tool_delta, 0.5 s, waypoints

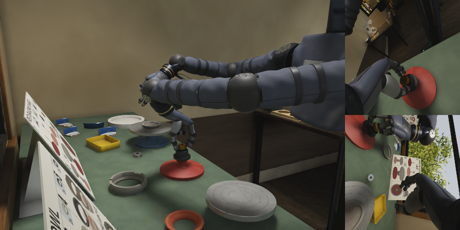R -114 225 1131, -66 75 5, -16 -7 -98, 44, tips 15 17 124, 24 76 125, 6 76 125, -10 41 65, -22 39 59. L 33 336 917, 0 100 0, -81 0 -58, 36, tips 15 -21 124, 24 -72 125, 6 -73 125, -10 -40 66, -22 -39 59. Base. Camera 434, 0 24 97, 100 0 0

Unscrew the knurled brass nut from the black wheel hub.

R500500500500500500499t500500500i500501500m500500500r500500500l500500499 L499500500500500498487t500495500i500507500m500507500r500500500l500500500 B500500500
